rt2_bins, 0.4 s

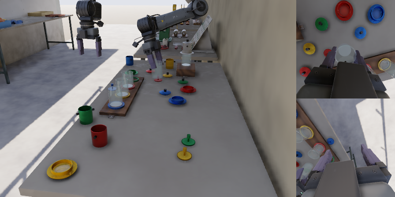R 463 6 186, 0 0 -100, 0 -100 0, 94. L 308 303 118, 6 34 -94, 98 -18 0, 57. Base. Camera 1436 741 469, -84 -36 -41, -40 92 0

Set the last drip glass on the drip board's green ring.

0 128 128 128 128 128 128 0 129 60 122 128 127 76 117 128 128 128
